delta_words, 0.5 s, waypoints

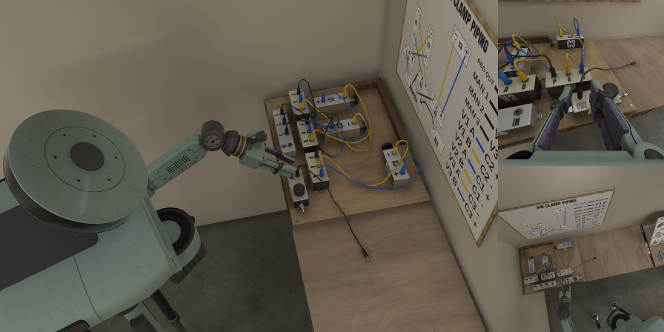R -29 1215 905, 84 53 -10, -10 -4 -99, 30. Base. Camera 1326, -10 80 60, 99 12 0

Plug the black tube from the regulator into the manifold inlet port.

R right 43 up 53 near 66 tipnear 1 ccw 26 tipleft 14 B500500500
